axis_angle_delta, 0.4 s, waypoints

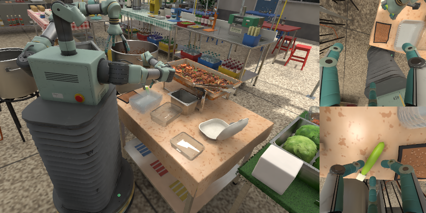R 552 -263 745, 0 0 -100, -31 95 0, 47, tips 0 -31 147, 27 15 147, -28 16 147. L 447 -74 1066, 0 0 -100, 0 -100 0, 142, tips 0 82 147, 71 -41 147, -71 -41 147. Camera -740 -488 1449, 82 7 -56, 12 -99 5

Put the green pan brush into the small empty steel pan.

right position: -0.1 0.0 -3.5; gripper: 4.7; thumb: 0.0 0.1 -0.1; index: 0.0 0.0 0.0; middle: 0.0 0.0 0.0
left position: 0.0 0.0 0.0; rotation: -0.70 -0.71 0.00 0.1
